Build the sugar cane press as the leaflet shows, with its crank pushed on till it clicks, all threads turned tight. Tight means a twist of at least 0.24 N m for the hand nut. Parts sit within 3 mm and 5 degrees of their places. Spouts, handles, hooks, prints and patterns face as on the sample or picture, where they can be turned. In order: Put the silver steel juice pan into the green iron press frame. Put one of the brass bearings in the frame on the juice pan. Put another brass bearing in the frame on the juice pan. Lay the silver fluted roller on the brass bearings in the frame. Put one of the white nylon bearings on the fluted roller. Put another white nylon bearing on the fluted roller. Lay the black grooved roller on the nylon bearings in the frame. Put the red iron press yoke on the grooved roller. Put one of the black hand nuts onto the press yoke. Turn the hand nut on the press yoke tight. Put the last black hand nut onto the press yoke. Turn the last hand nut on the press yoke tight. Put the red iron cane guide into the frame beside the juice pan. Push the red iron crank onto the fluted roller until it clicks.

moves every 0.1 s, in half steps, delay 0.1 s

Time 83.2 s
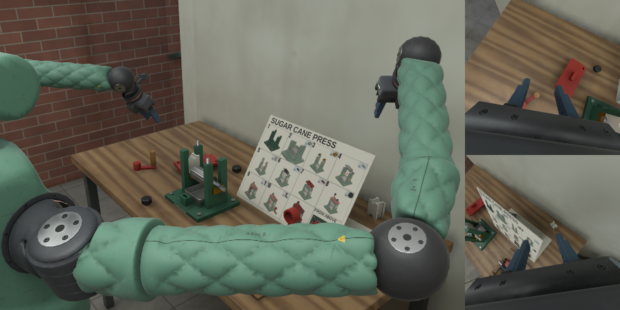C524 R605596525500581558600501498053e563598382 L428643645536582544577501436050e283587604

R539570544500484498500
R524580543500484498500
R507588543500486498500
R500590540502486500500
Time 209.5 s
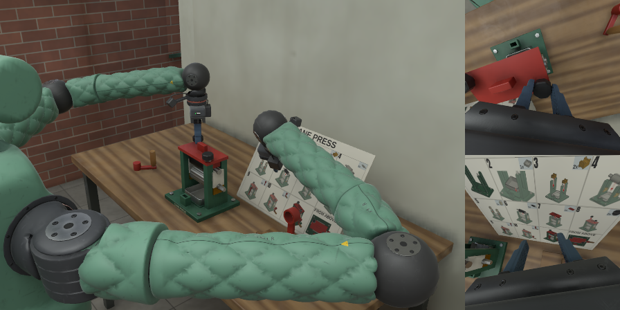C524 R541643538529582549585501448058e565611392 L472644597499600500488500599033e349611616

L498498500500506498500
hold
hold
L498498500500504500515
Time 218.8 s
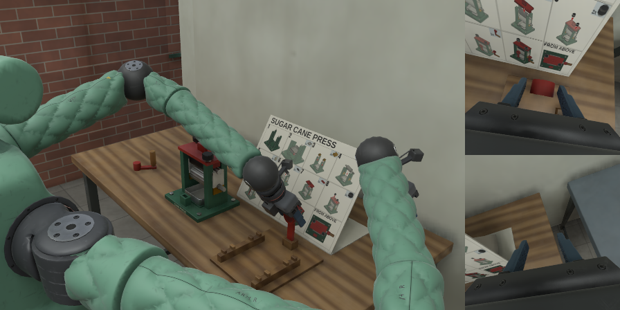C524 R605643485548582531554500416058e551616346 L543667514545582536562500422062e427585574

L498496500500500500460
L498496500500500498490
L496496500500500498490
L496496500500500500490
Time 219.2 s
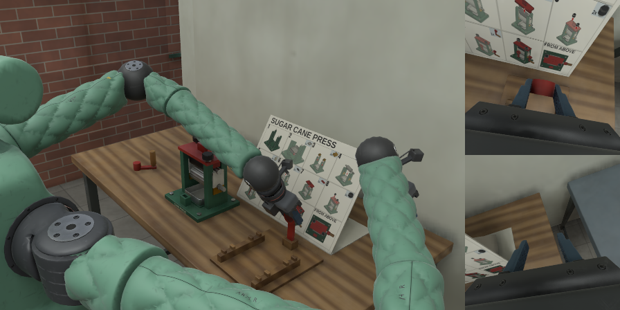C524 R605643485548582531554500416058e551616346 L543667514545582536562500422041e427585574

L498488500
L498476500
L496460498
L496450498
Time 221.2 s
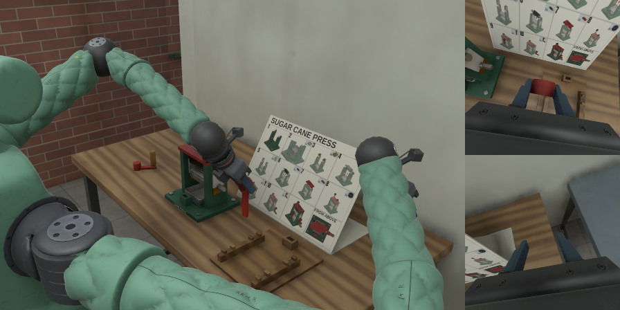C524 R605643485548582531554500416058e551616345 L509648525545582536562500422041e399572591

L400474535e414488535
L401478538e410494535
L406482548e404500534
L411486559e398508533
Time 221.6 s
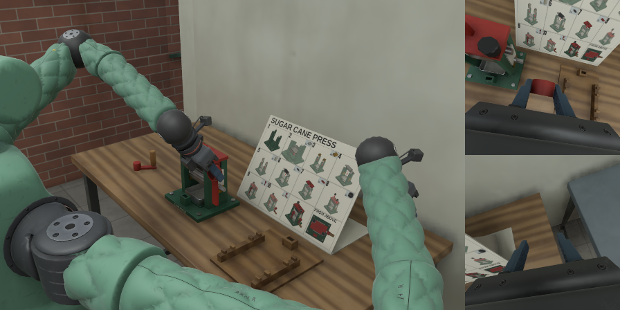C524 R605643485548582531555500416058e551616345 L488643533545582536562500422041e378567599

L420496570e396518533
L431504579e398526529
L445510585e405532526
L452516589e409536522
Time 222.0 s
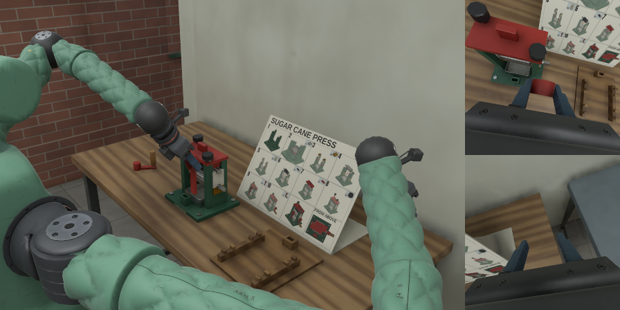C524 R605643485548582531555500416058e551616345 L472643550545582536562500422041e354570607

L461522580e428536516
L471524565e446536514
L479528546e469532511
L487526527e485526508
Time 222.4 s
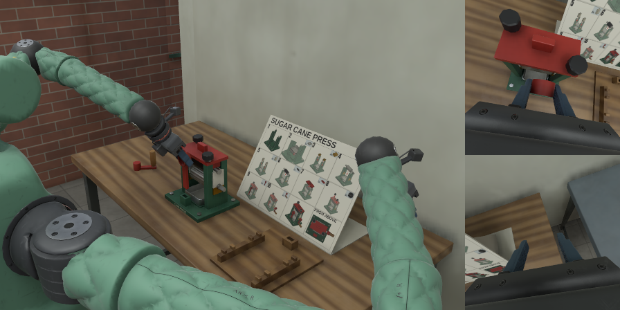C524 R605643485548582531554500416058e550616345 L465649567545582536562500422041e336577611

L493526511e501522506
L496522504
L496514500
L496506500
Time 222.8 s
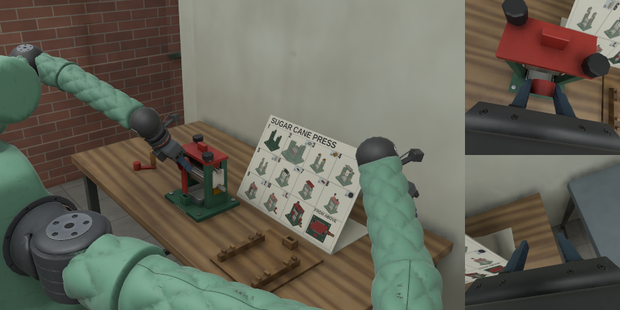C524 R605643485548582531554500416058e550616345 L464655569545582536562500422041e333581612

hold
hold
hold
L498498498502500498500
L496500498
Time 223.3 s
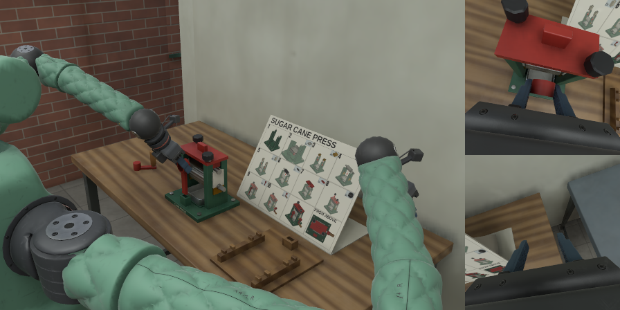C524 R605643485548582531554500416058e550616345 L464656569545582536562500422041e333582612

L496504498
L496506500
L498508500
L498508500
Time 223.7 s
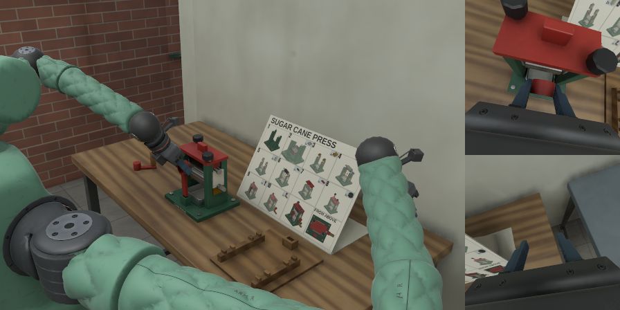C524 R605643485548582531554500416058e550616345 L464658569545581536562500422041e334583613

L496508498
L496508500
L498508500
L498506500e514504500
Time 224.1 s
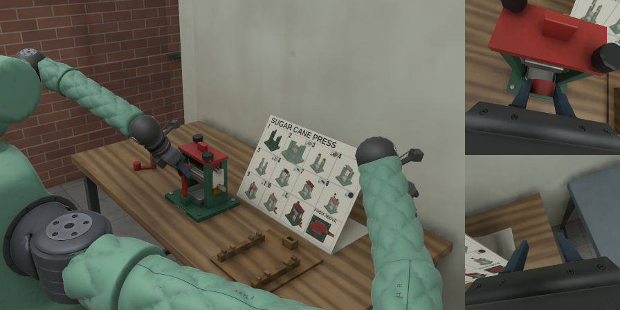C524 R605643485548582531554500416058e550616345 L464660569545581536562500422041e334585613

L496508500e510504501
L496508500
L498508500
L498508500
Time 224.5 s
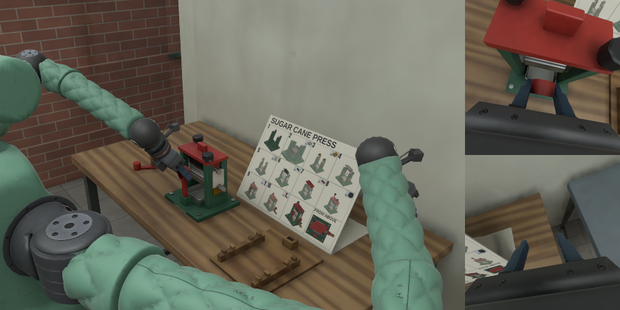C524 R605643485548582531554500416058e550616345 L464663569545581536562500422041e335586613

L498508500
L496508500
L496506500
L496504500
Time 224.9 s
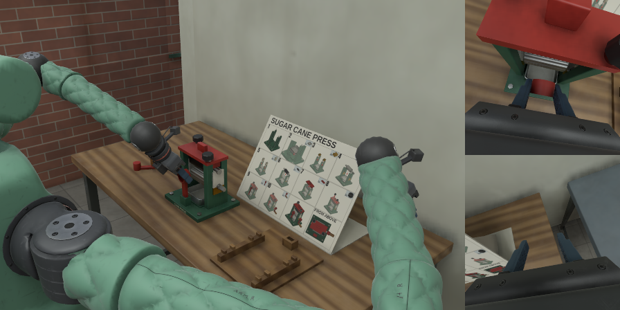C524 R605643485548582531554500416058e550616345 L464665569545581536562500422041e336587614

L498502500
hold
L498502500
hold
L498496500
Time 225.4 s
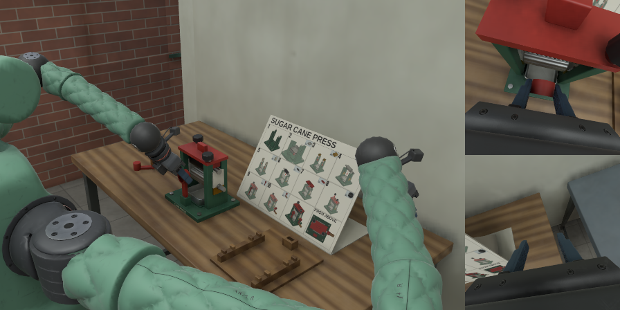C524 R605643485548582531554500416058e551616345 L464665569546581536562500422041e336588614

hold
hold
hold
hold
L496498500500500498513
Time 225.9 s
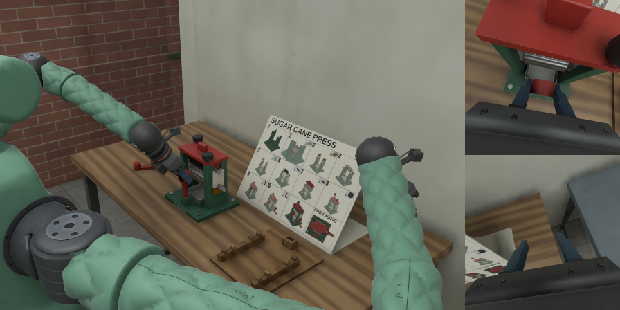C524 R605643485548582531554500416058e550616345 L464665569545581536562500422041e336588614

hold
L498498500500500500500
hold
hold
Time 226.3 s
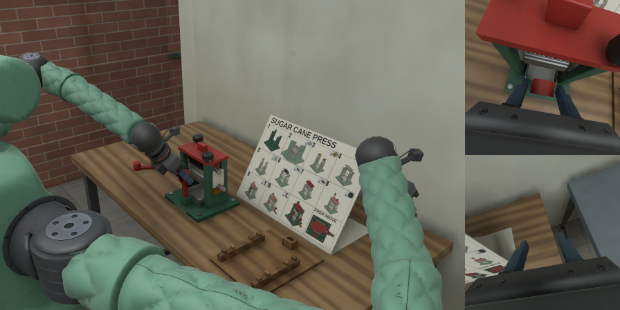C524 R605643485548582531554500416058e550616345 L464665569546581536562500422054e336588614

hold
hold
hold
hold
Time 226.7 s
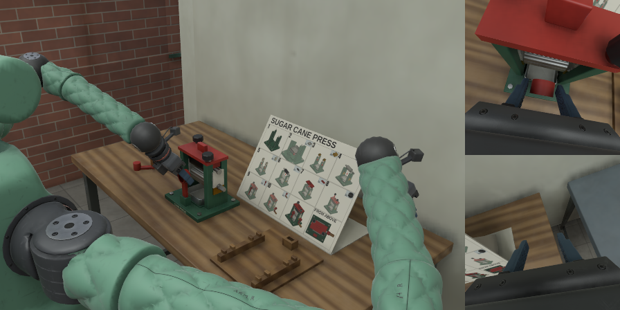C524 R605643485548582531554500416058e550616345 L464665569545581536562500422054e336588614

hold
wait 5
L494490497
L492480495
L488462495500502500500
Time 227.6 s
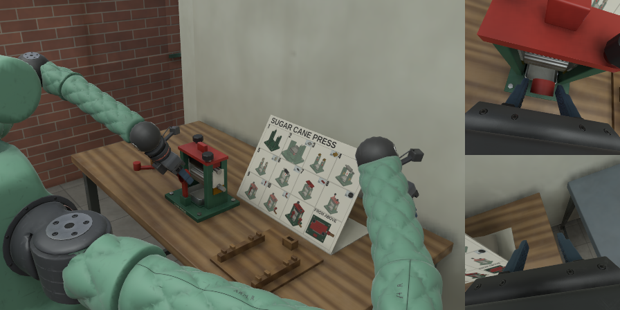C524 R605643485548582531554500416058e550616345 L464664569546581536562500422054e335588614

L482448500502504500500e479474494
L474444513502508496500e452478493
L467452529503510494496e430494494
L456476550503512494500e410516496
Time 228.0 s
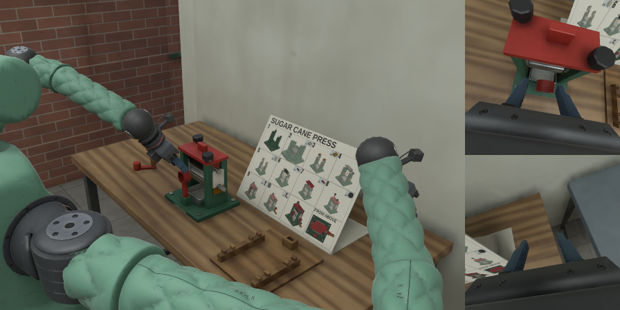C524 R605643485548582531555500416058e550616345 L460654571548580535559500419054e328583613

L449496565503516492500e394534493
L446512573503516492500e390546490
L441522576503516492500e395548483
L444522574505516492500e398544479
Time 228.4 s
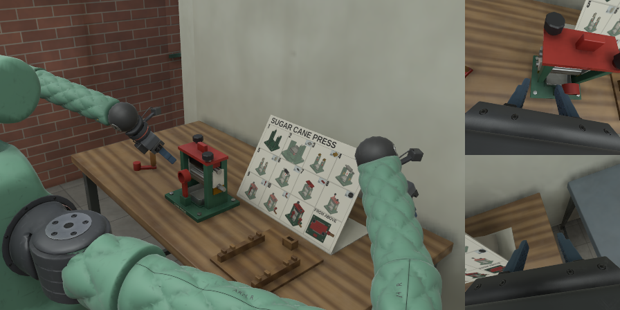C524 R604643485548582531554500416058e551616345 L449654585556577531549499413050e304589611

L442522574505516490500e400544473
R498496498 L444522572503514492500e410540472
L442524574503514492500e419536469
L444524574503514492500e425532470
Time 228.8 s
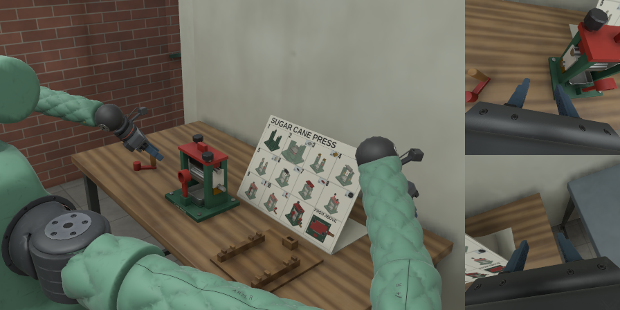C524 R605643484548582531554500416058e550616345 L437660602564572526538499408050e281598605

L444522574503514492500e437526469
L442522574503516492500
L442522572503516492500
L441522576505516492500
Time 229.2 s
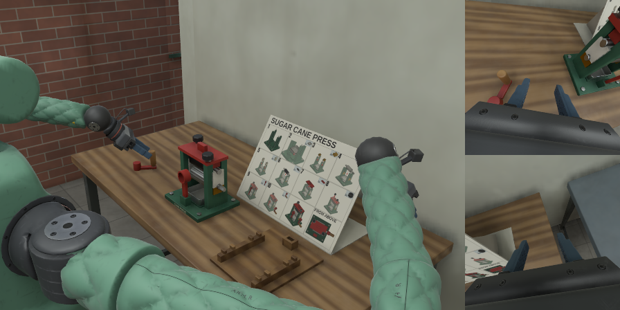C524 R605643485548582531555500416058e550616345 L425665619571568519527499404050e264605597

L444526572505514492500
L449530565503514492500e477516485
L456534556503512494500
L467534541502508496500
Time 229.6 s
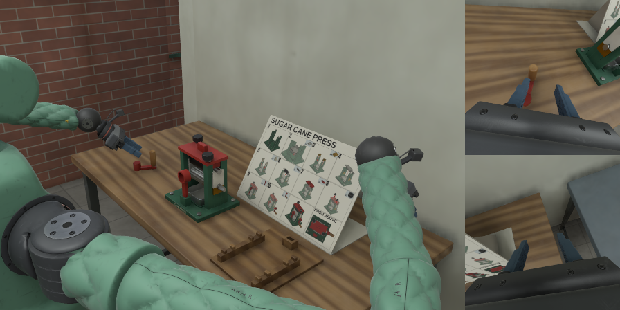C524 R605643485548582531554500416058e550616345 L414672634577563512516499401050e254610591

L480534522502504498500
L491524509502502498500
L496516502
hold
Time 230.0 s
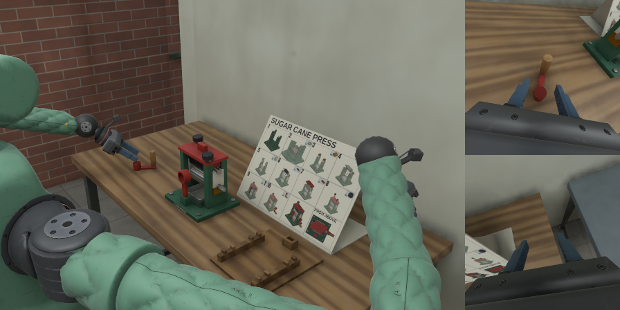C524 R605643485548582531554500416058e550616345 L410679639578562511513500401050e253613590

hold
hold
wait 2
L500498498
L502498498
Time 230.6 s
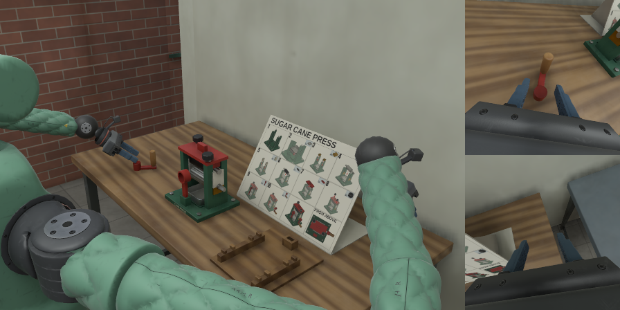C524 R605643485548582531554500416058e550616345 L410680639578562511513500401050e253613590

hold
hold
hold
L498504498
L498512498
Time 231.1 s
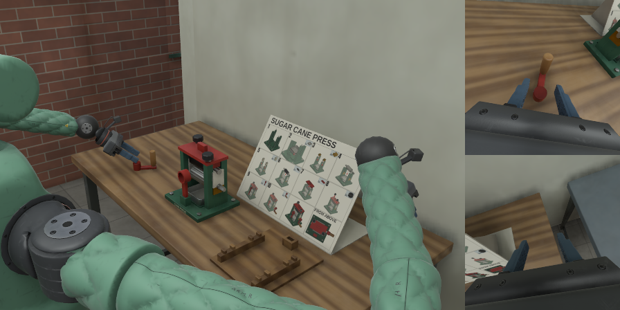C524 R605643485548582531554500416058e550616345 L411680639578562511513500401050e253613591

L498522498
L498528500498502500500
L498528500
L498524498
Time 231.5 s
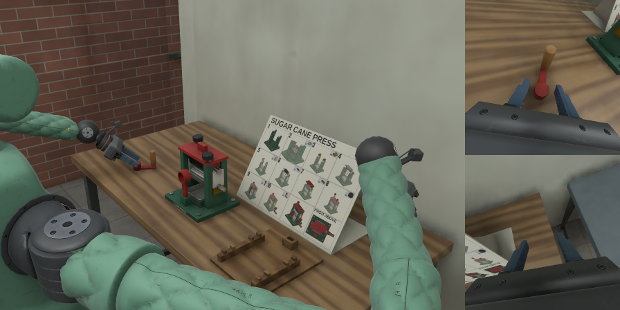C524 R605643485548582531554500416058e550616345 L411685639578562510513499401050e254614591

L498516498
L498510498
hold
hold
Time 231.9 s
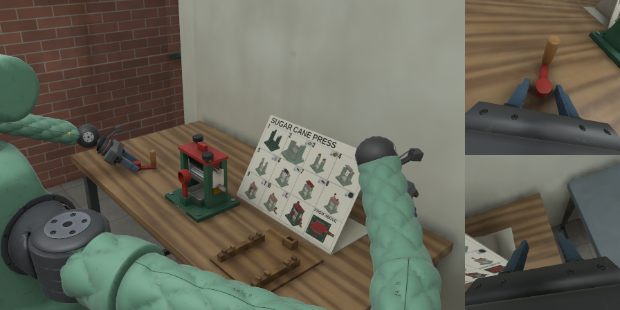C524 R605643485548582531554500416058e550616345 L411689639578562510513499401050e255616592

L498498498500500500460
L498498498500500500460
L498498498500500500460
L500496500500500500469e509492507
hold
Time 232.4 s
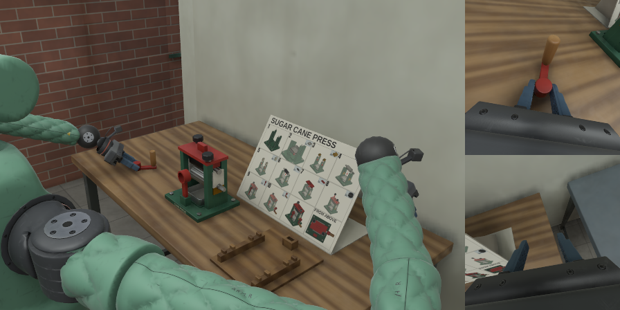C524 R605643485548582531554500416058e550616345 L411689639578562510513499401031e255616592

L500490500
L498482498
L498470498
L498464498
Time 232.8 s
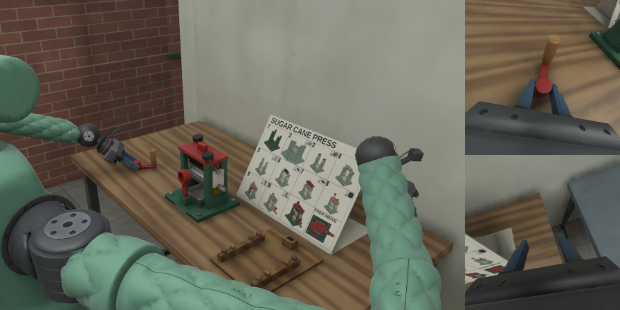C524 R605643485548582531554500416058e550616345 L411688639578562509512499401031e255614592

L498466498
L498476498500500498500
hold
hold
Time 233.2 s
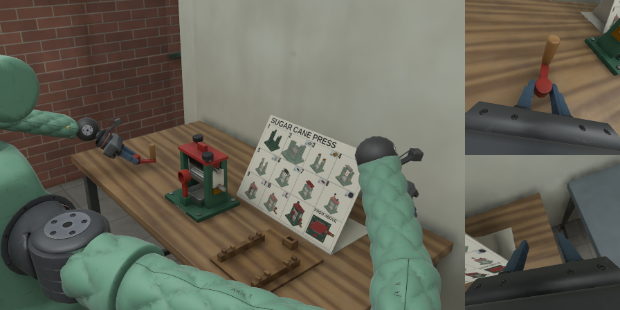C524 R605643485548582531554500416058e550616345 L411682639578562509513499401031e254614591

hold
L502492486502502502500
L507488471503504506500
L516486449502508514500
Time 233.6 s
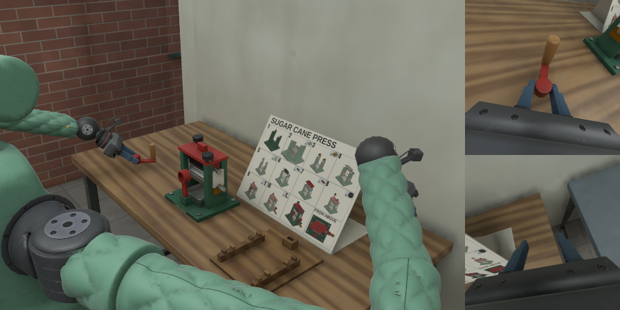C524 R604643485548582531554500416058e550616345 L411681637577563509512500401031e254613591

L522482428504512521500e534472522
L527478414505516525500
L528476406505518527500
L529476401505518529500
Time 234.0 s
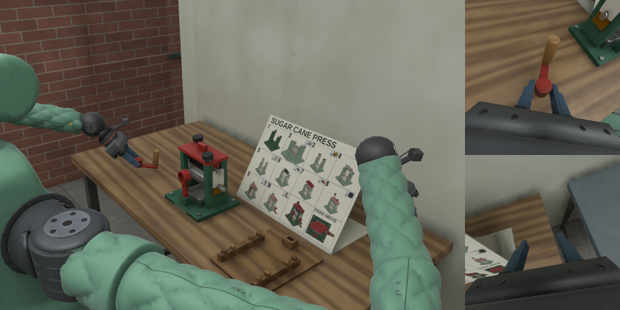C524 R605643485548582531554500416058e550615345 L416678621566575505501505400031e258608594

L529474403505518529500e571454536
L529476403505518529500e579442537
L527474402505518529500
L526474404503516528500
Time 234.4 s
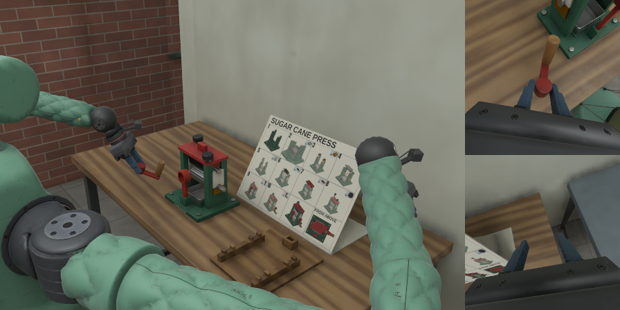C524 R605643485548582531554500416058e550616345 L422673600548588501486509401031e271599600

L527474402503518530500
L526474404505518529500e616432529
L528472404505518529500
L528470406505518529500
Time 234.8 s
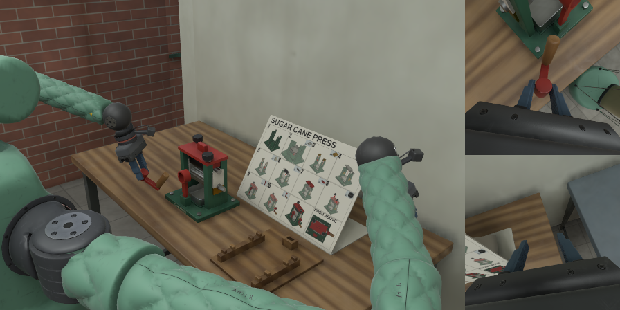C524 R605643485548582531554500416058e550616345 L428668579526597500471508404031e291585606

L530472411505516529500
L533470415505518529500e645436502
L538470426505518529500e646438494
L547468437507518527500e651444484
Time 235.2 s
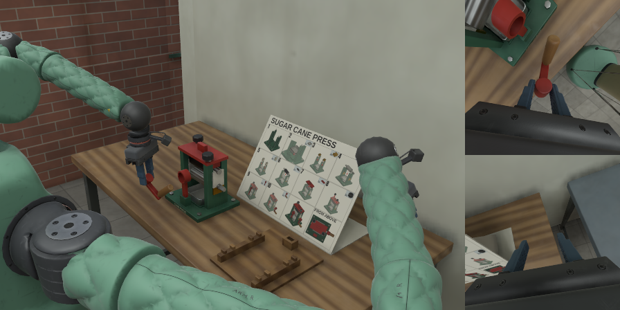C524 R605643485548582531554500416058e550616345 L436663559503600503457504410031e320570608

L556466452509516525500e645450475
L564462465513518526500e646454468
L571462477516518524500e641460459
L580460488518518522500e638464453
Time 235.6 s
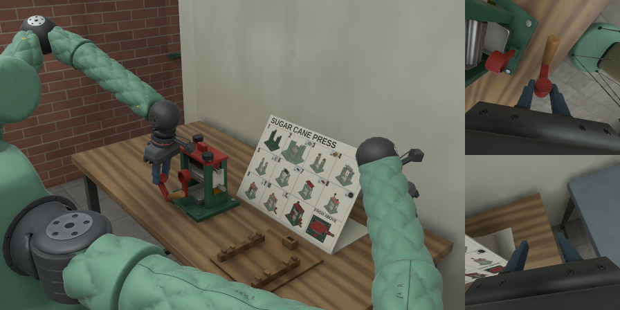C524 R605643485548582531554500416058e550616345 L449656549484598513445502417031e351557602

L583460497518518520500e630472448
L584458503518518520500
L588458505520520522500
L590460508520520522500
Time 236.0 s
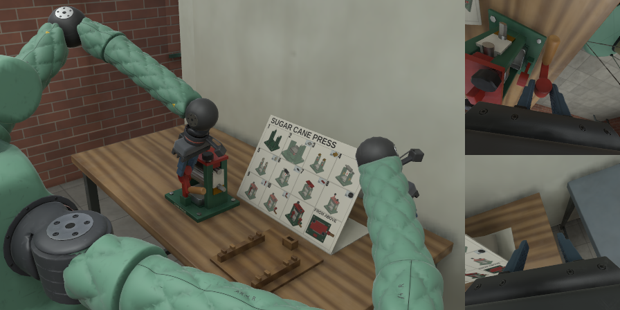C524 R605643485548582531554500416058e550616345 L468647549470591529434502425031e378549590

L586468507518518520500
L574484506516514518500
L558502504513512513500e588516451
L540526502509508509500e572526466
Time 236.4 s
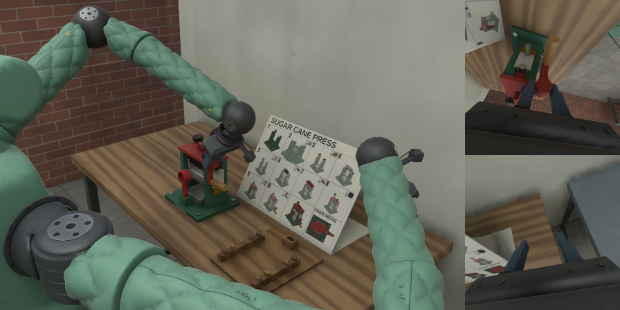C524 R605643484548582531554500416058e551616345 L487643549461581544425500434031e400547577

L522544500e556538484
L510556499502502500500e545544497
L504558500e538544500
L504562498e538548500
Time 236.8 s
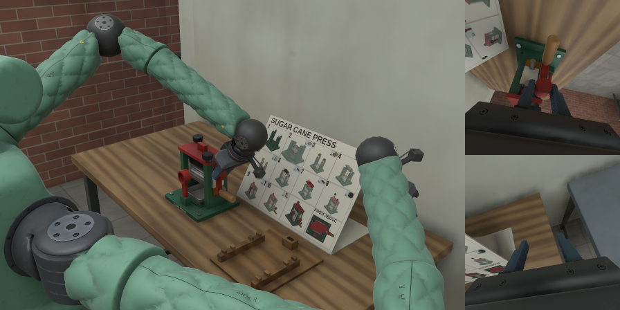C524 R605643485548582531554500416058e551616346 L492654550460578548423500436031e410552572

L506556499e536548500
L510548503e534544500
L515540510e532540497
L517528514
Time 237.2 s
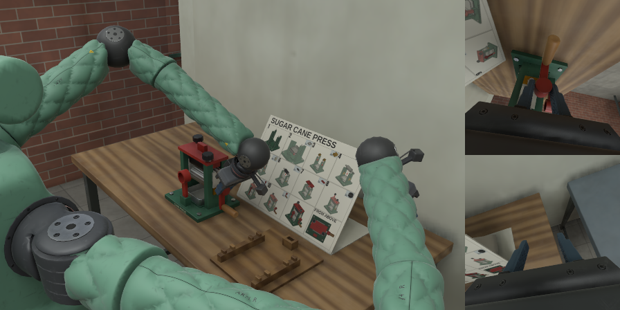C524 R605643484548582531554500416058e550616345 L494666550460578548423500436031e416560573

L516518516
L512506515
L507502513
L501498508
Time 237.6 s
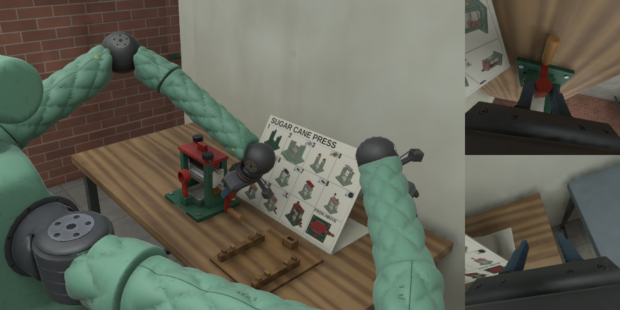C524 R605643485548582531554500416058e551616345 L498670553460578548423500436031e419564573

L498496504
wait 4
L496496500
hold
hold
hold
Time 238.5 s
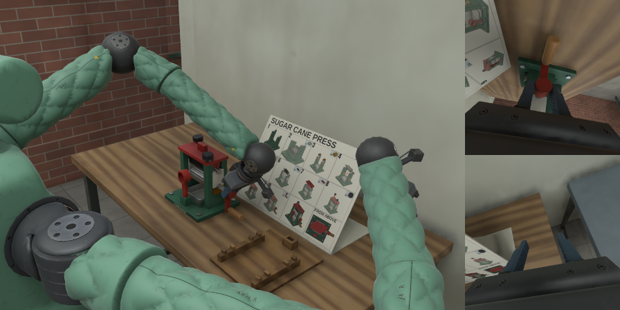C524 R605643485548582531554500416058e551616345 L498671554461578548423500436031e418565573

L496496500
L494498501498502502500
L492498503
L489498505
L489496507
